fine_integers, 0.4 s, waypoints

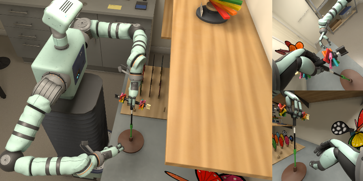R 334 -343 1024, 5 69 -72, 96 18 23, 26, tips 13 20 104, 20 59 106, 5 58 105. L 385 -162 1146, -1 -2 -100, -13 99 -2, 9, tips 13 -32 105, 20 -51 104, 6 -55 104. Base. Camera 468 -821 1994, -7 65 -75, 99 14 3
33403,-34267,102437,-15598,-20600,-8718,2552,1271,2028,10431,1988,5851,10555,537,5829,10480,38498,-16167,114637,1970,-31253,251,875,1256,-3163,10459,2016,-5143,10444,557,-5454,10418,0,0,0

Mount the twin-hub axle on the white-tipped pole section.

33402,-34245,102445,-15598,-20602,-8714,2560,1279,2013,10433,1985,5821,10514,534,5849,10487,38438,-16019,113576,1970,-31170,374,0,1379,-3756,10296,1936,-4779,10321,551,-5232,10350,0,-5,-3
